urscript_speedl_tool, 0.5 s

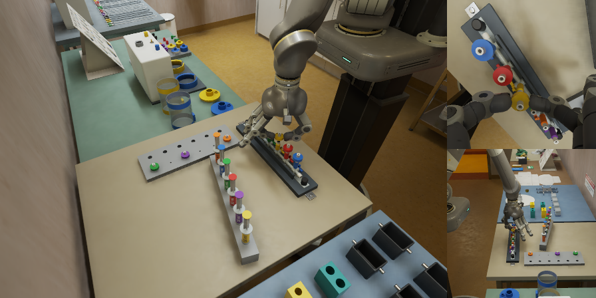R 141 508 552, 0 100 0, -99 0 15, 22, tips 0 -25 157, 30 103 173, 0 19 159, -30 95 176. Base. Camera 599, -3 70 71, 100 4 0

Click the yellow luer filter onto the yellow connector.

speedl(in_tool([0.000, 0.000, 0.020, 0.00, 0.00, 0.00]), a=5)
rq_move(243)
set_thumb([0.000, 0.000, 0.000])
set_index([0.000, 0.000, 0.000])
set_middle([0.000, 0.000, 0.000])
set_ring([0.000, 0.000, 0.000])
set_base([0.000, 0.000, 0.000])
